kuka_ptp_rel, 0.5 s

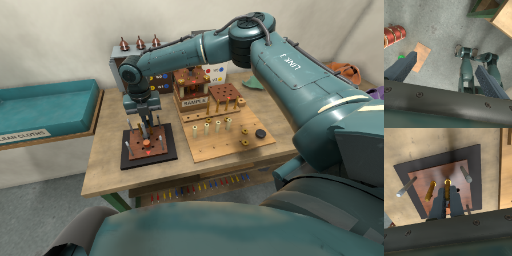R joints 97 21 -113 78 101 -72 70, 531 -105 92, 0 0 -100, -28 -96 0, 9. L joints 0 115 17 117 120 -93 32, 332 365 313, 0 0 -100, 0 -100 0, 110. Torso joints 387. Base. Head -30 48. Camera 98 -39 514, 58 -34 -74, -50 -87 0

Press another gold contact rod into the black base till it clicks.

R: PTP_REL {A1 -2.92, A2 -0.98, A3 -0.43, A4 -2.20, A5 -1.38, A6 1.73, A7 -0.65}
R: GRIP(0.0)
L: PTP_REL {A1 -1.05, A2 0.56, A3 0.38, A4 -0.56, A5 0.18, A6 0.46, A7 -0.32}
